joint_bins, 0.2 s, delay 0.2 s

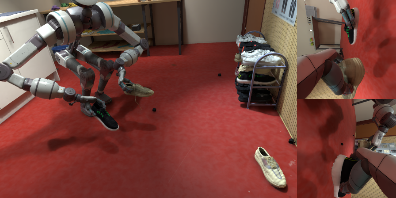R joints 17 68 -32 126 -41 -8 13, 473 -246 247, 75 -1 -67, 1 100 0, 63, tips 21 16 153, 30 101 155, 5 98 155. L joints 58 48 -70 135 -27 -57 3, 547 59 324, 73 25 -64, -33 95 0, 61, tips 21 -15 153, 30 -98 155, 5 -94 154. Torso joints 50. Base. Camera 1711 -926 1109, -61 61 -51, 75 66 -11

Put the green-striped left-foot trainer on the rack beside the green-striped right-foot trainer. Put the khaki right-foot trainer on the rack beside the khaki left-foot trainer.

128 128 128 128 128 129 128 104 128 128 128 128 128 128 128 128 128 128 128 128 128 128 128 128 100 128 128 128 128 128 128 128 128 128 128 121 140 130
